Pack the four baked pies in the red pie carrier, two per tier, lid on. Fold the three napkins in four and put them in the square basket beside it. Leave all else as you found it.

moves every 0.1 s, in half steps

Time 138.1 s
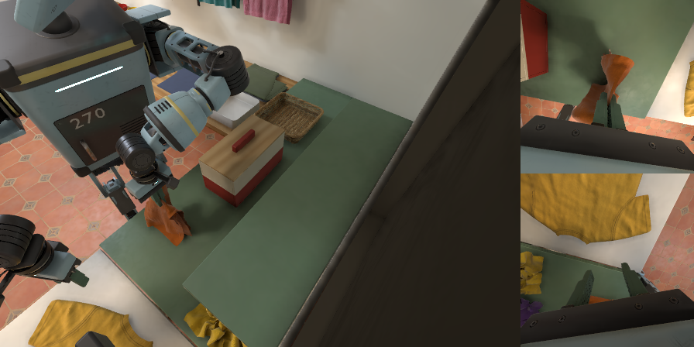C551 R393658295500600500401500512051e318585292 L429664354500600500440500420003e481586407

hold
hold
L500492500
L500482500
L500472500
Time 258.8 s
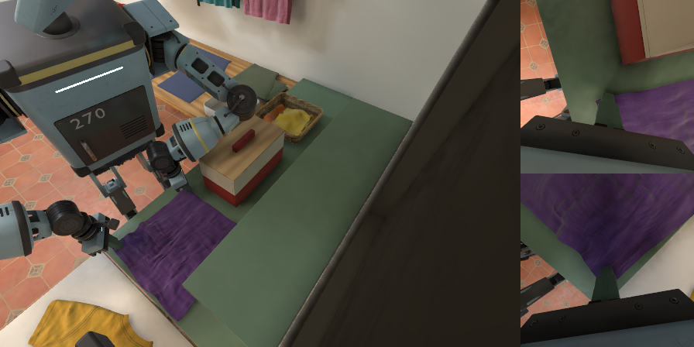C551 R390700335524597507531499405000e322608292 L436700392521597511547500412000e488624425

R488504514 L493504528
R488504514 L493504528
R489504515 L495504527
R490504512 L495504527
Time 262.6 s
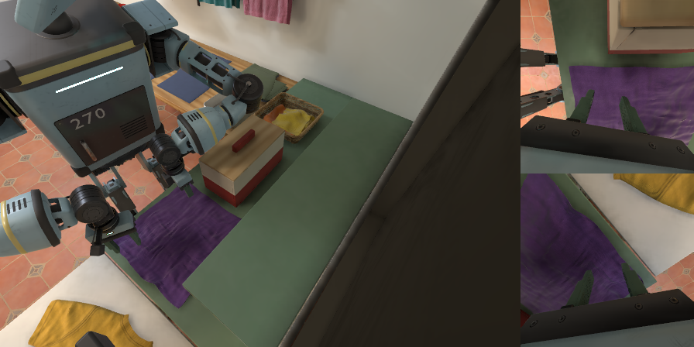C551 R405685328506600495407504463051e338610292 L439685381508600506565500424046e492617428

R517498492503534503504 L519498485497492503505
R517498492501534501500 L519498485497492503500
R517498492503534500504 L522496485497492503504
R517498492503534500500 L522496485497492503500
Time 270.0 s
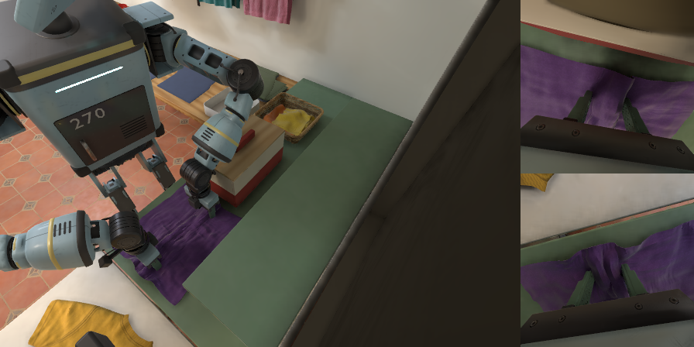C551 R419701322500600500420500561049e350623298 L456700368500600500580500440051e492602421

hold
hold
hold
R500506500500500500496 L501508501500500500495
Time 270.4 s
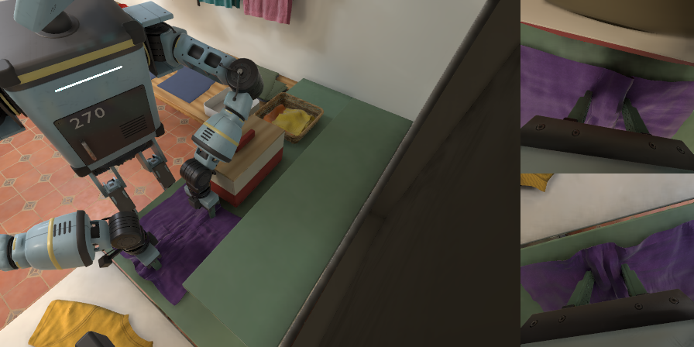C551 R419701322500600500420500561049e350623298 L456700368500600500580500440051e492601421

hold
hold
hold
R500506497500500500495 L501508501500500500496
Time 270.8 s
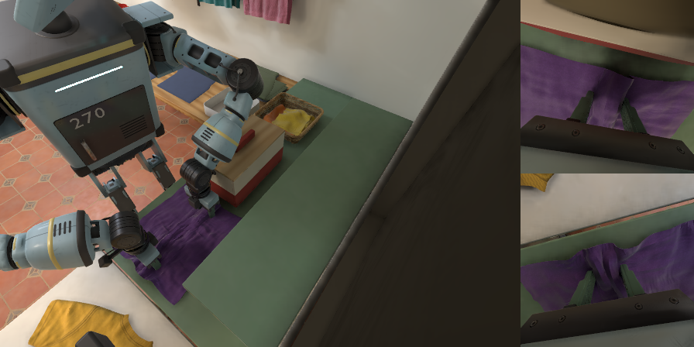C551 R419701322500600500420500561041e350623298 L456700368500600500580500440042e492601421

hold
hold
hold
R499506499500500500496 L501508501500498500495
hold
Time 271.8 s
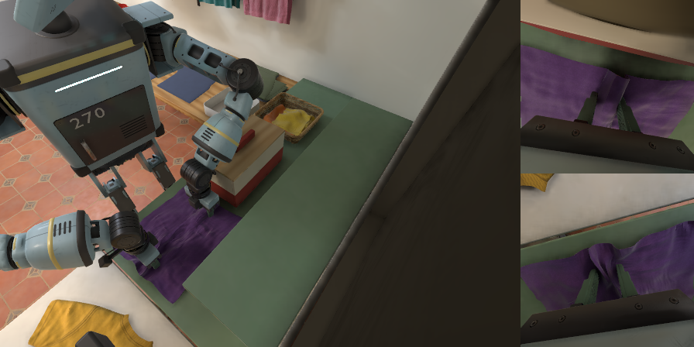C551 R419701322500600500420500561033e350623298 L456700368500600500580500440033e492602421

hold
R499506499500500500495 L501508501500500500496
hold
hold
hold
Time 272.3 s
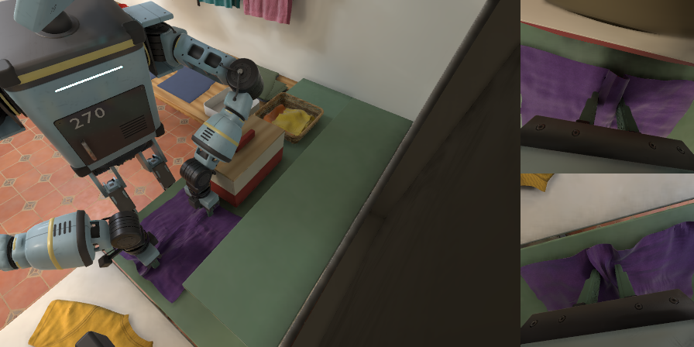C551 R419701322500600500420500561028e350623298 L456700368500600500580500440029e492601421

R501506499500500500496 L501508501501500501494
hold
R499506499 L501508501500500500500
hold
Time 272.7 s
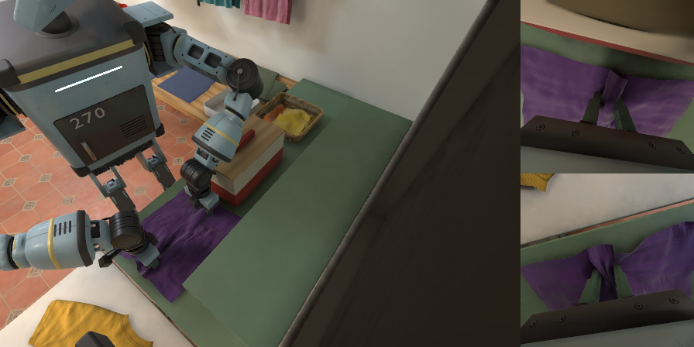C551 R419701322500600500420500561024e350623298 L456700368500600500580500440023e492602421

R499506499500500500496 L501508501500500500496
hold
hold
hold
R500506500500500500495 L501508501501500501496
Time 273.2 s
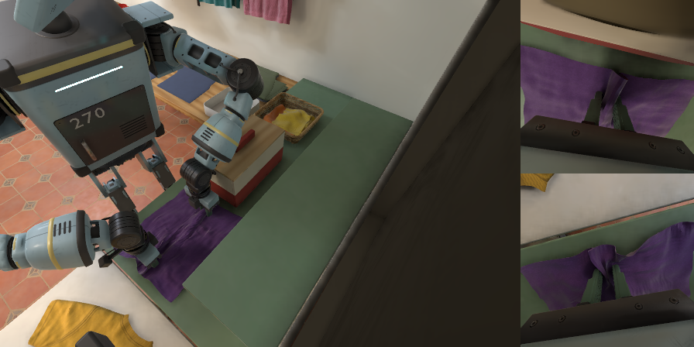C551 R419701322500600500420500561020e350623298 L456700368500600499580500440020e492601421

hold
hold
hold
R499506499500500500496 L501508501500500500495
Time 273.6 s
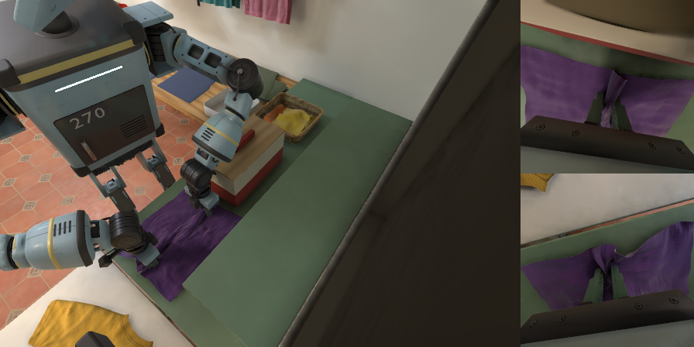C551 R419701322500600500420500561012e350623298 L456700368500600500580500440011e492602421

hold
hold
hold
R500506497501500501494 L500508503500500500494
R500506497501500501494 L500508503500500500494
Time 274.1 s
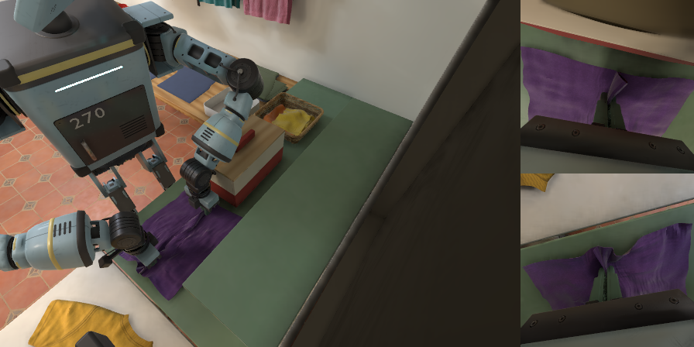C551 R419701322500600500420500561003e350623298 L456700368500600499580499439002e492601421

R500506500 L501508501
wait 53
R499500499 L501502501
R499494499 L501496501
R500484500 L501486501
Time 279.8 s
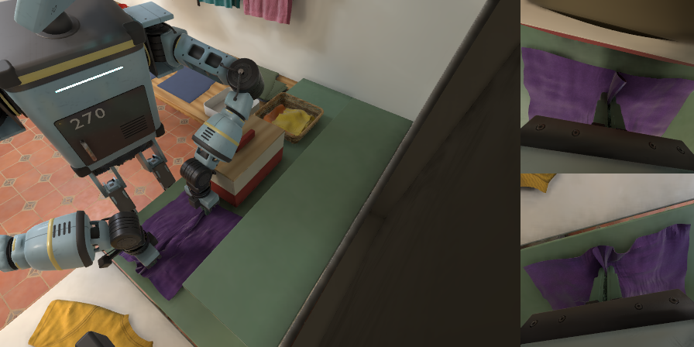C551 R419700322500600500420499561003e350622298 L456700368500600500580500439002e492601421

R500476500 L500476500
R500472500 L500472500
R500470500 L500468500
R501462499 L500462500
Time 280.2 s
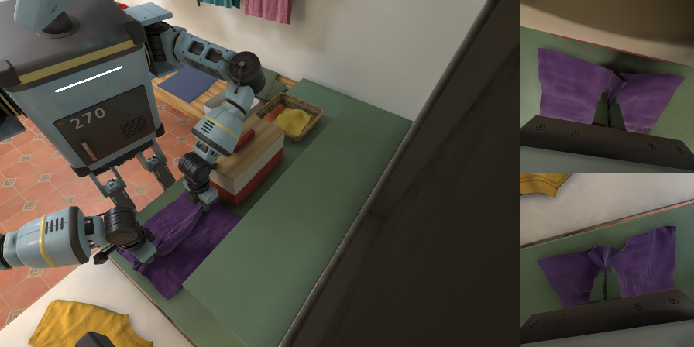C551 R419693322500600500420500560003e349620297 L456693368500600499580499439002e493597423

R503454497 L500456500
R503452497 L501452499
R504452496 L501452499
R506452495 L503454497e503466506
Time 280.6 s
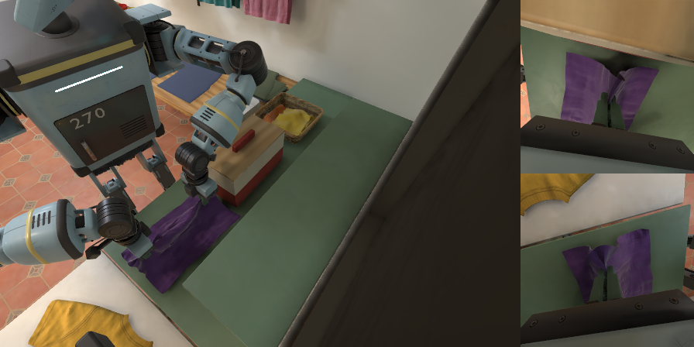C551 R420682321500600500421500561003e349615296 L457682368500600499580500440002e494591425

R507454496500498500500 L506454497
R510454493 L510452493
R515454489 L513454491
R518458487 L516458488
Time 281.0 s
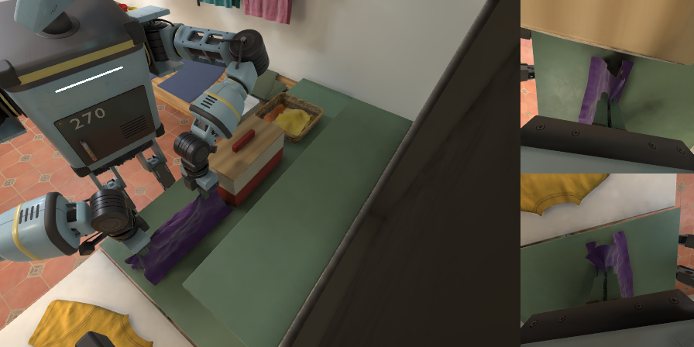C551 R423672319500600500420500560003e350610295 L459672366500600499580500440002e495585427

R522460485 L519460485501500501500
R522460483 L522460485
R523460481 L522460483
R525460483e517474501 L523460484
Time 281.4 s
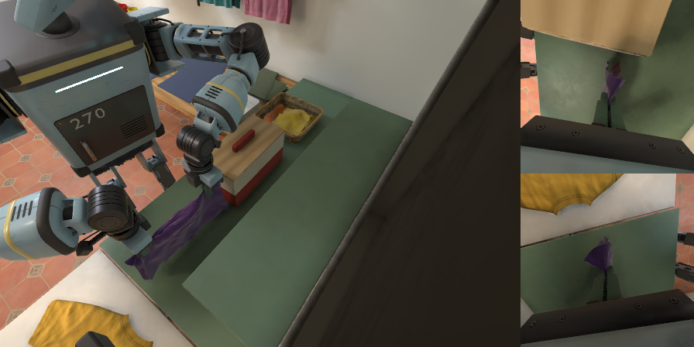C551 R428663315500600501420500560003e353606295 L464663363499600500580500440002e495581428

R523462484e515474502 L522462485
R518470487 L518468487
R513478491 L512478489
R504492496 L506492495
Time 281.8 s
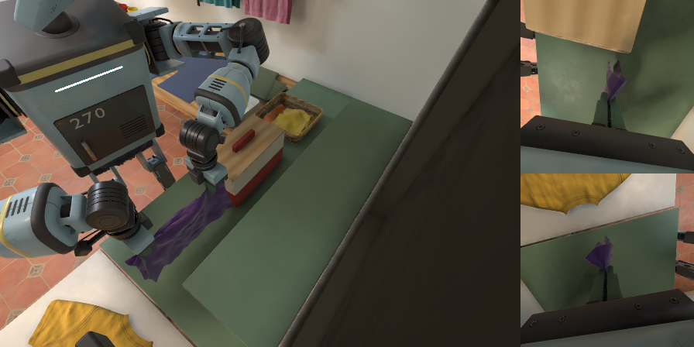C551 R432657313500600501420500560003e356601295 L467657360500600500580500440002e494578429

R501496499
L500500500
R500500500
hold
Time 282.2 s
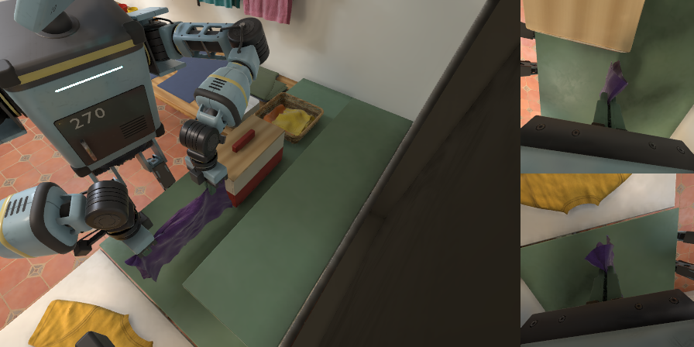C551 R432657313500600500420500560003e357601295 L467657360500600500580500440002e494578429

hold
R500502500
hold
R500502500
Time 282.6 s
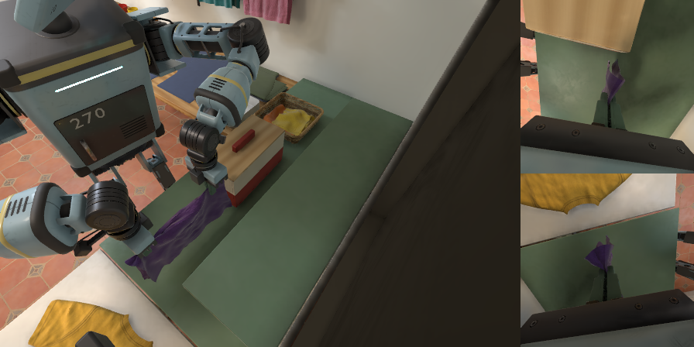C551 R432657313500600500420500560003e357601295 L467657360500600500580500440002e494578429

hold
hold
hold
hold
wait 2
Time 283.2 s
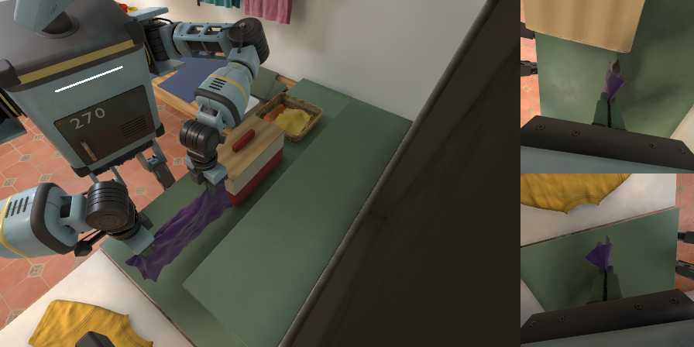C551 R432657313500600500420500560003e357601295 L467657360500600500580500440002e494578429

R500508500499500499500 L500508500499500499500
R499516501497500497500 L499516501497500497500
R494526503497500497500 L496526504499500496500
R491530505497500494500 L493530507497500494500
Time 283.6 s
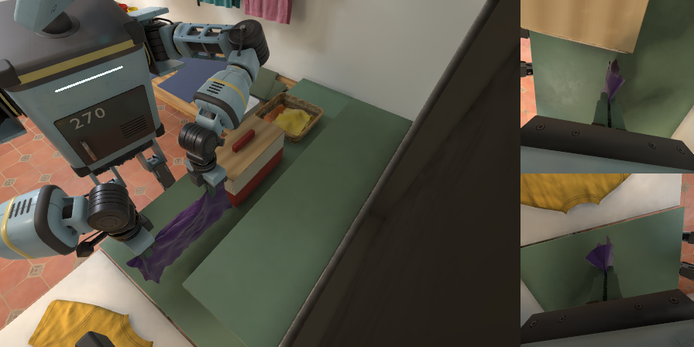C551 R431661313502600499420502560003e356603295 L467661361502600499580498440002e494579428

R484532512495500491500 L484532512493500493500e499500496
R477528516493502490500 L477528516493500493500
R474526519495502491500 L474526519495500491500
R474526519493500493500 L474526519495500491500
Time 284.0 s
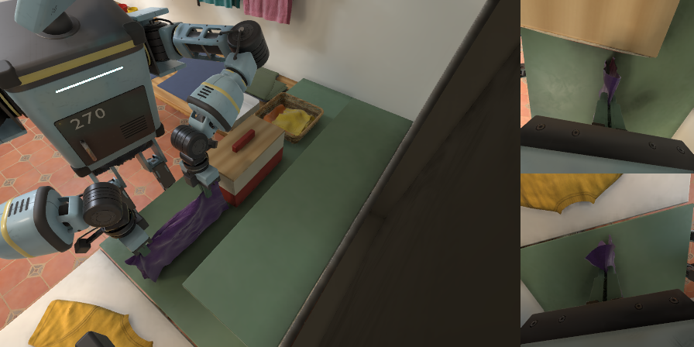C551 R426667317509599494421511560003e350607294 L462667364508599494579490440002e494579427

R474528519493500493500 L472528520493500493500
R475526520495500491500 L472526520493500493500
R475526520495500491500 L474526519495500491500
R474526519493500493500 L474526519495500491500
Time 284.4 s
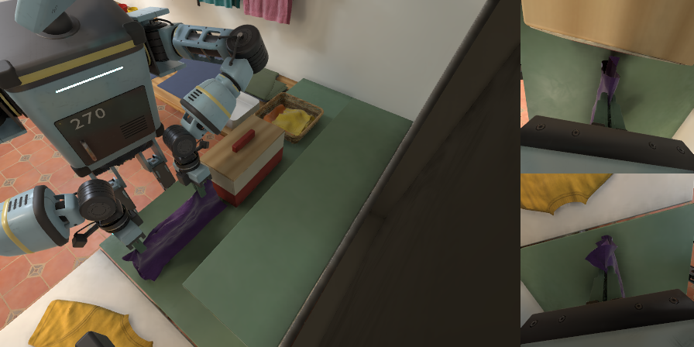C551 R420673321515598489422518559003e344610293 L456673369514598489578482441002e493581425

R474526519493500493500 L475526520495500491500
R474526519495500491500 L475526520493500493500
R474526519496500493500 L474526519493500493500
R475526517495500494500 L475526517495500491500
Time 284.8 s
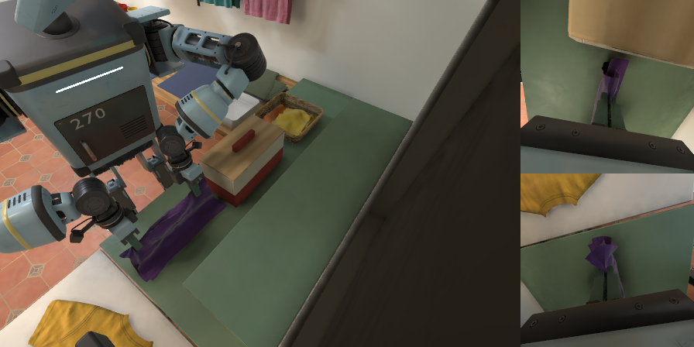C551 R415679325521597485423525558003e339614293 L450679373520597484577474442002e492585422

R475526517493500493500 L475526517496500493500
R478526517495500491500e484512504 L478524517496500493500
R478524517496500493500 L478524517495500494500
R477524516495500494500 L478524517495500494500
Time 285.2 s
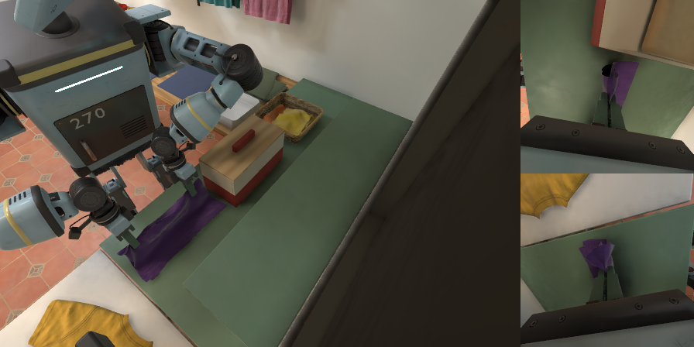C551 R410684329526595482424531557003e335617294 L446683376525595481576469443002e490590418

R475526517495500494500 L477526519496500493500e484526474
R478524517496500493500 L475524517496500493500e481526474
R478524517496500493500 L477524516495498494500e483530478
R478522515495500494500 L479524516495498494500
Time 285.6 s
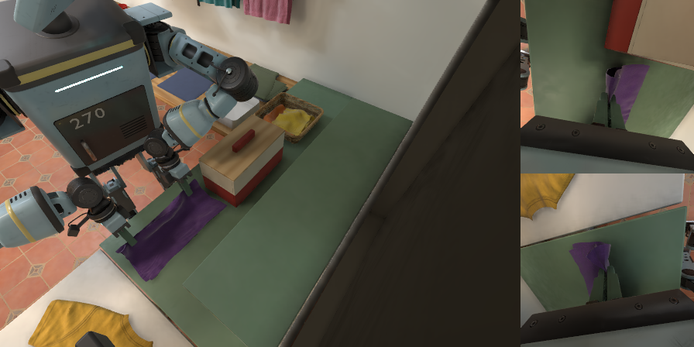C551 R405690333531593478426538556003e332621295 L440689380530593477574462445002e487596413

R478524515496500496500 L478526517496500493500
R481522515496502496500 L481522515
R482520513 L482520513497500497500
R484518512499500499500 L484518512499500499500
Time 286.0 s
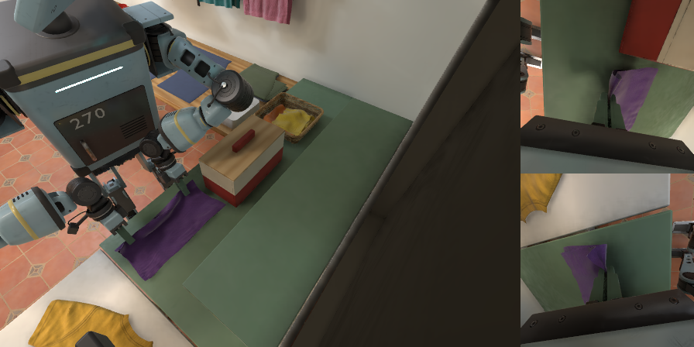C551 R401694336533591475427541555003e329626297 L436694384533591475573459446002e483603409

R485518511 L485518511
R485518511 L487516509499500499500
R488514508499500499500 L488514508
R493510507 L491510508
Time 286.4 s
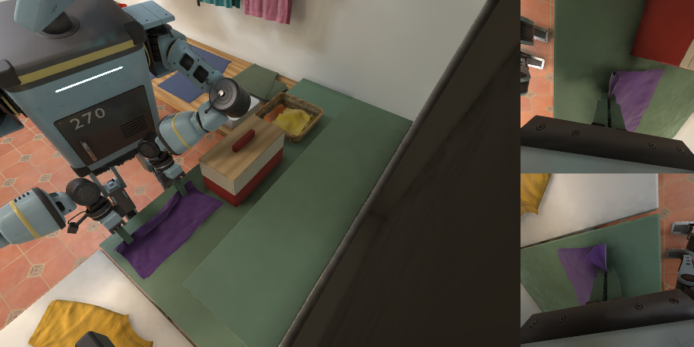C551 R398698338534591475428542555003e328628298 L433697386533591474573458446002e481608408

R496506504 L496506504
hold
hold
hold
R500500500500500500522 L500500500500500500522
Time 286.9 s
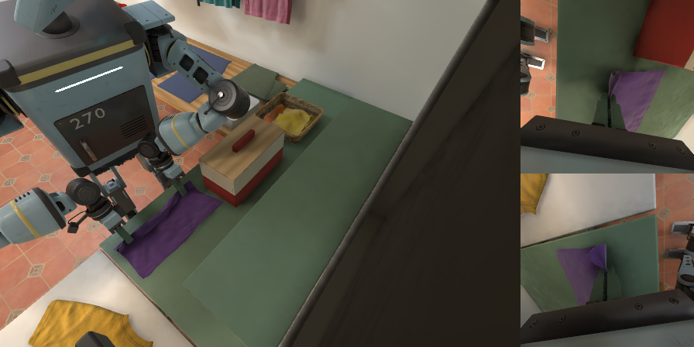C551 R397698339534591475428542555003e327629299 L433698386533591474573458446002e481609408

hold
hold
hold
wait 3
R500496500 L499494501
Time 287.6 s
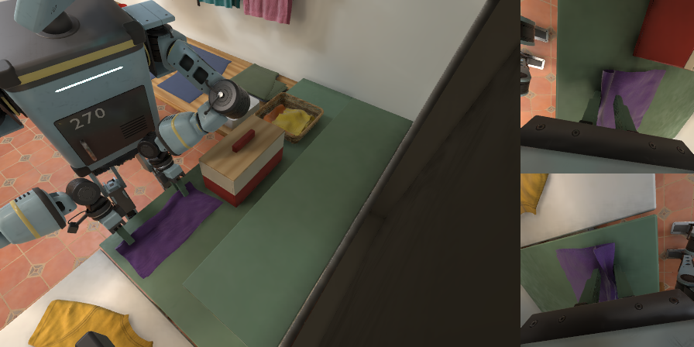C551 R397698339534591475428542555025e327629299 L433698386533591474573458446024e481609408

R499492501 L496486504
R494486503 L494478505
R493482504 L491474505
R494482505 L491470502503498503500
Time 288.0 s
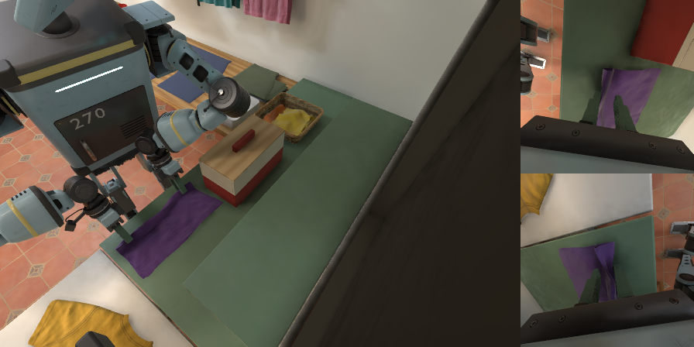C551 R396695339534591475428542555025e327628298 L432694387533591474573458446024e481607408

R493482504 L493468495504494507504e507472502
R494480503501500501500 L495466486506488516500
R494478497503500503500 L497462476510482523500
R495476488505500509500 L497466470512478525500
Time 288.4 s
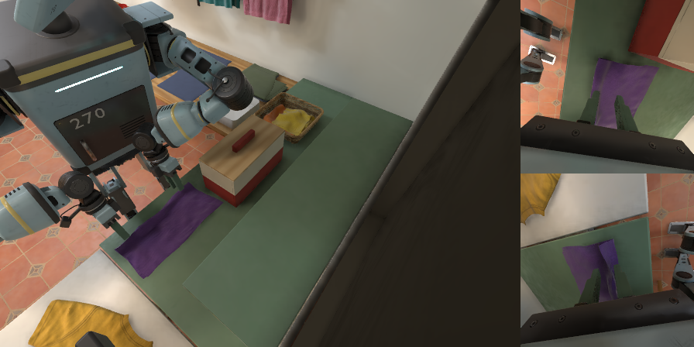C551 R395691340533591476427541555025e326626297 L430686384525595482581469450028e484600410

R497472481511500515500 L497472467507478523507
R497470476513500518500 L497482473504474516500
R495470474513498518500e496454484 L500490479501468510505
R496472471511496517500 L499494482500466506500
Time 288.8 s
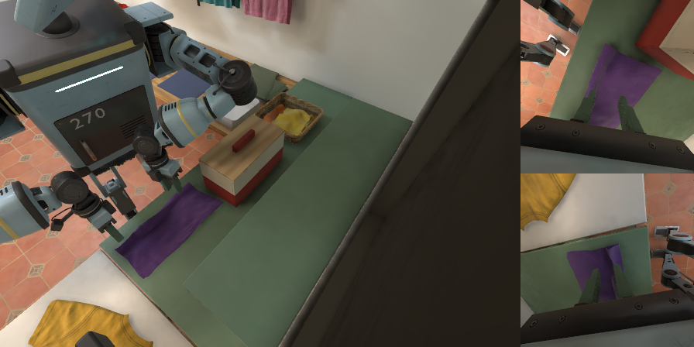C551 R394685335522596484423527558025e325617294 L430682378515598489593482468040e487599413

R494472467508492515505 L501496480500466506505e496504496
R494472464504486510500 L500496479500466506500
R492474461501482507505 L498498477500466506505
R489476458498480507500 L497500479500466506500
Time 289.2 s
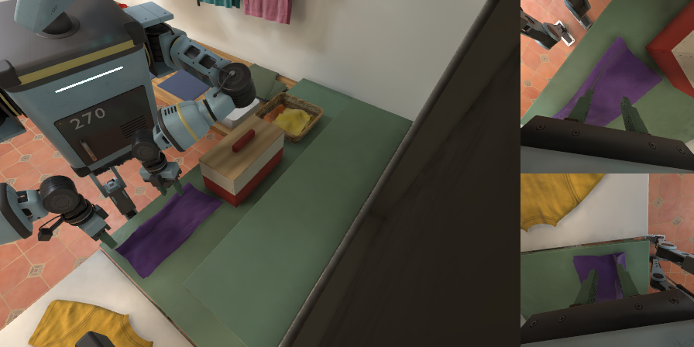C551 R393679327515598489416518551035e320610293 L430681374513599493599486493050e486601412

R491476457498480507503 L498498477500466506504
R492476459498480507500 L500498479500466506500
R491476457500480506504 L498498477498466504505
R491476457500480506500 L497498479500466506500
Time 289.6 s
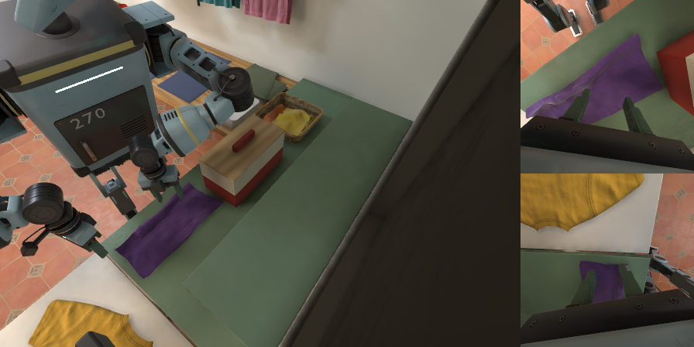C551 R391673318512599491408514537042e315604293 L429680369511599496598490519059e485604412

R491478457500480508505 L498498477500466506504
R491476457500480508500 L500498479500466506500
R491476457498480507504 L498498477500468506505
R491476457498480507500 L498498477500468506500
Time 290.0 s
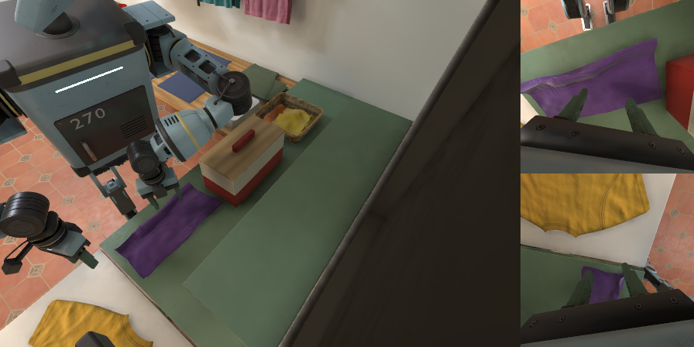C551 R389668310508599492404510525051e311600293 L429680365508600498591494541068e484606411

R491478457498480507503 L495498477500466506505
R491476457498480507500 L498498477500466506500e493502493
R491476457498480507504 L498498477500466506505
R492476456500480506500 L498498477500466506500
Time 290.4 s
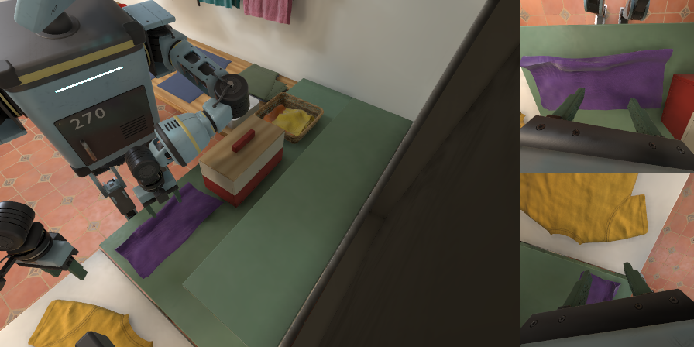C551 R386663299504600492400504507058e308598294 L428679359503600500576498565078e482607409

R492478459500482506500 L498498477500468506500
R493482466500484506500 L499498482500474503500
R494488476498488504500 L499498487500482503500
R496492487 L499500493500490503500
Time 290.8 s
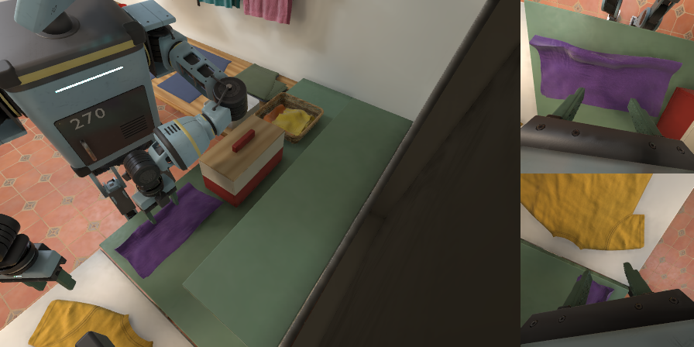C551 R384659291501600492400501495058e307596294 L428679355500600500562500579078e481609408

R500496497500498500503
R501500501500500500500
hold
hold
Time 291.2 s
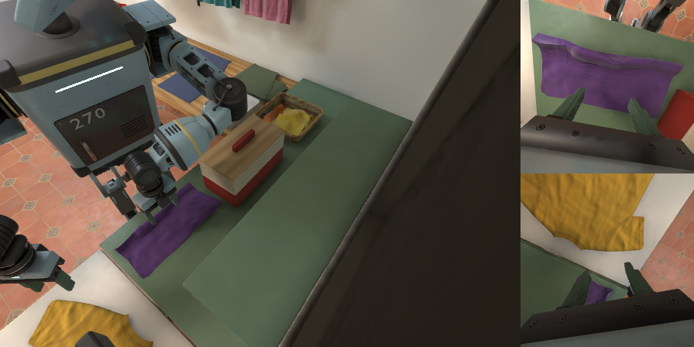C551 R384658291501600492400500495061e307596294 L428679355499600500560500580078e481609409

hold
R500500500 L500510500
L503522500
L503536500
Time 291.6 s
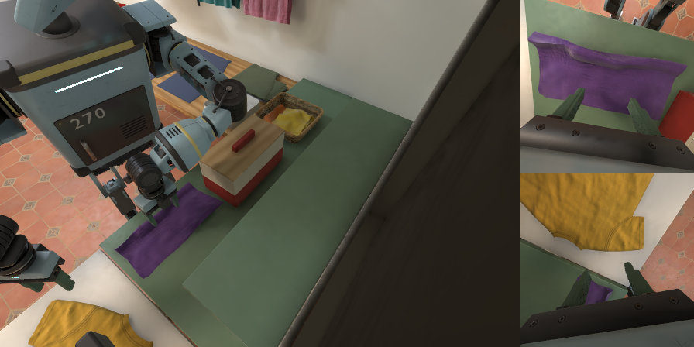C551 R384658291501600492400500495061e307596294 L428682355499600500560500580078e481611409

L504544499499500499500
L503546497
L504546499
L504546499
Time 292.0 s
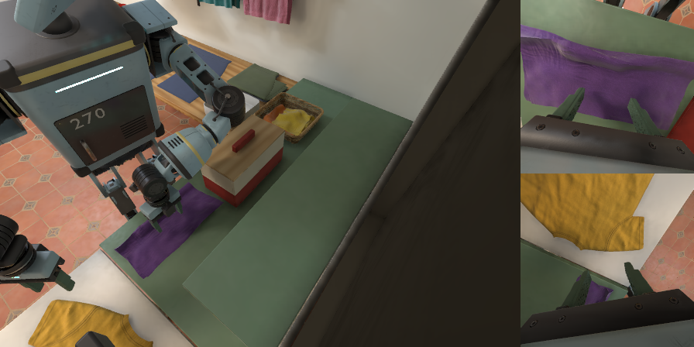C551 R384658291501600492400500495061e307596294 L429693354500600500560500580078e480616409

L503544497
L501532499
L500518500
L500512500
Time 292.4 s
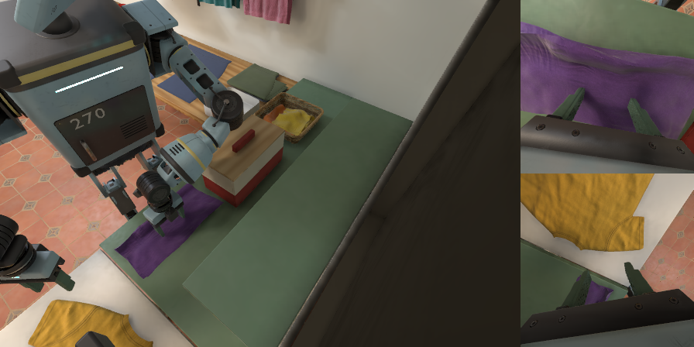C551 R384658291501600492400500495061e307596294 L429699354500600500560500580078e478620409

L500512500
L500510500501500499500
L500508500
hold
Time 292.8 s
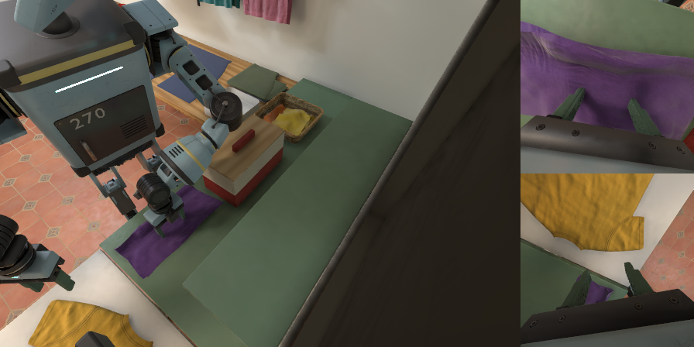C551 R384658291501600492400500495061e307596294 L429700354501600500560500580078e477621409

hold
L501504501500500500494
hold
hold
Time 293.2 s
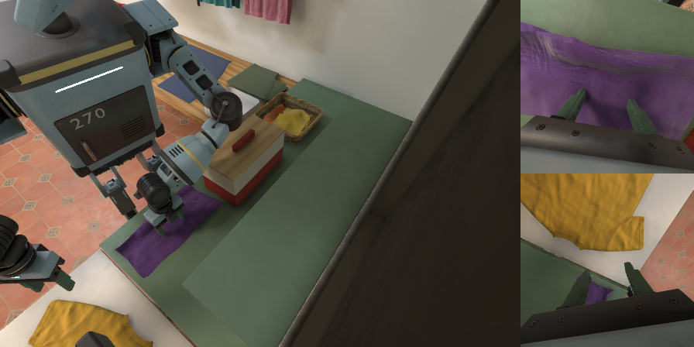C551 R384658291501600492400500495061e307596294 L429700354501600500561500580072e477621409

hold
L500504500500498500496
hold
hold
hold
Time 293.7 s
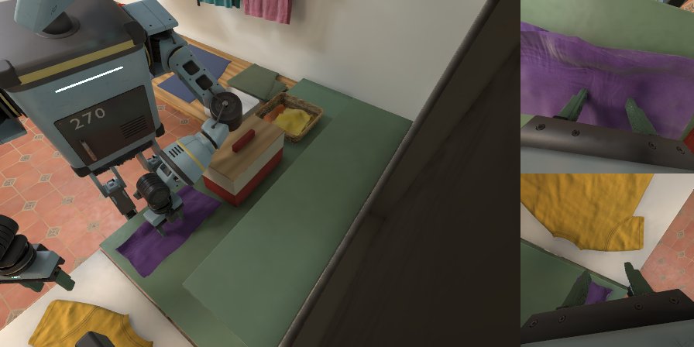C551 R384658291501600492400500495061e307596294 L429700354501600500560500580068e477621409

L501504501500500500496
hold
hold
hold
L501504501500500500496
